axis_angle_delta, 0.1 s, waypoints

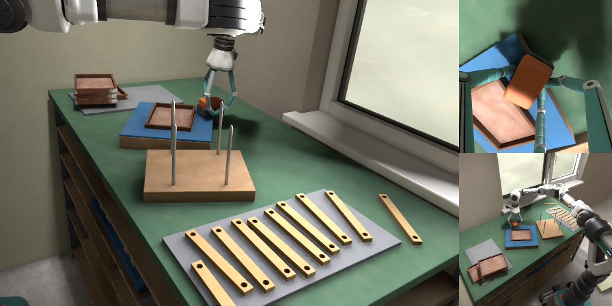R 428 -636 859, 6 10 -99, -91 -39 -9, 36, tips 0 -42 199, 5 15 194, -4 15 194. Base. Camera -731 -482 1290, 88 -17 -44, -15 -99 8

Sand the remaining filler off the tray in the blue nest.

position: 2.0 -1.1 0.1; rotation: 0.67 0.38 -0.63 0.6; gripper: 2.2; thumb: 0.0 3.3 -0.8; index: -1.4 -2.0 -0.9; middle: 1.4 -2.0 -0.9
base: -0.1 0.1 0.0
